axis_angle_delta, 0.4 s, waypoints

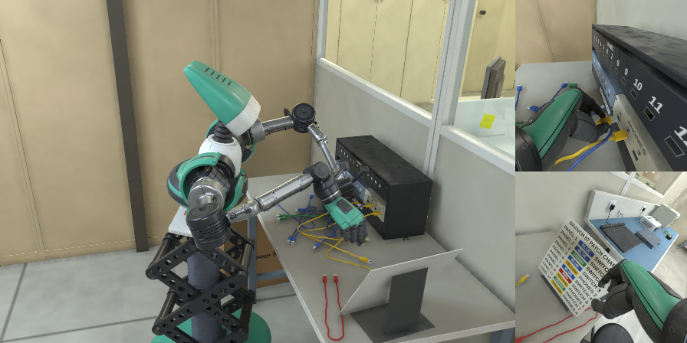R 488 -348 1048, 13 16 -98, 76 -65 -1, 14, tips 15 26 124, 15 68 126, 6 44 74, -10 40 66, -21 39 59. L 571 251 863, 58 27 -76, 39 -92 -3, 0, tips 15 -37 124, 16 -60 125, 7 -45 63, -10 -43 56, -22 -42 50. Base. Camera 344 -1529 1776, -10 91 -41, 99 11 0

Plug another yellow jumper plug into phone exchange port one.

right position: 0.0 0.0 0.0; gripper: 1.5; thumb: 0.0 0.0 0.0; index: 0.0 0.0 0.0; middle: 0.0 0.0 -0.1; ring: 0.0 0.0 0.0; little: 0.0 0.0 0.0
left position: 0.8 0.3 0.0; rotation: 0.32 0.09 -0.94 0.1; gripper: 0.0; thumb: 0.3 -2.2 -0.9; index: 0.3 2.1 -1.0; middle: 0.0 0.0 0.0; ring: 0.0 0.0 0.0; little: 0.0 0.0 0.0
base: 0.0 0.0 0.0
